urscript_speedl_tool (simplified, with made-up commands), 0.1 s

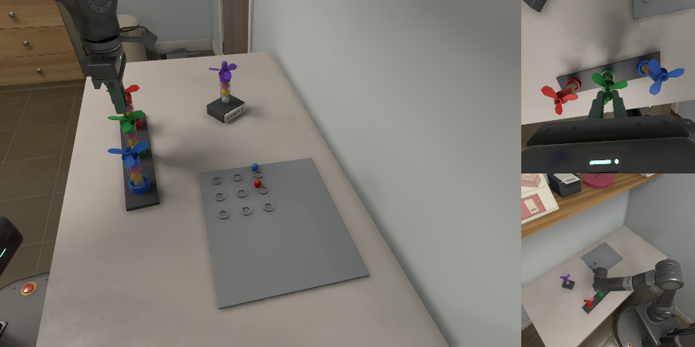R -282 417 591, 0 100 0, 17 0 -99, 15. Base. Camera 573, 3 72 69, 100 -5 0

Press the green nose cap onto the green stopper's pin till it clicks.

speedl(in_tool([0.000, 0.000, 0.000, 0.00, 0.00, 0.00]), a=5)
rq_move(254)
set_base([0.000, 0.000, 0.00])
